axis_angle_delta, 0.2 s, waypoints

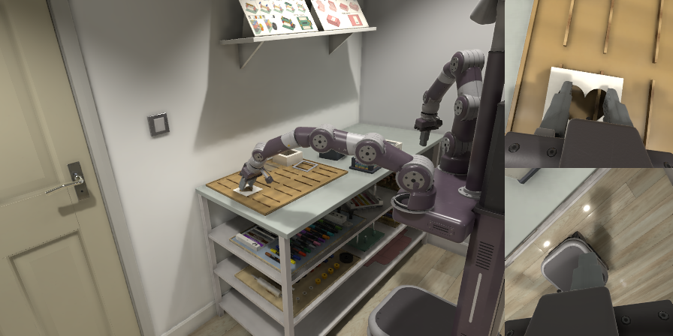R 270 -372 914, 9 -5 -99, -48 -88 0, 0. L 717 374 832, 56 -1 -83, -1 -100 0, 41. Base. Camera -349 1191 1445, 72 -58 -37, -65 -75 -8

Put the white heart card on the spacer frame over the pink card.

right position: 0.0 0.0 0.0; rotation: 0.85 0.52 0.02 0.1
left position: 0.0 0.0 -0.1
base: 0.0 0.0 0.0
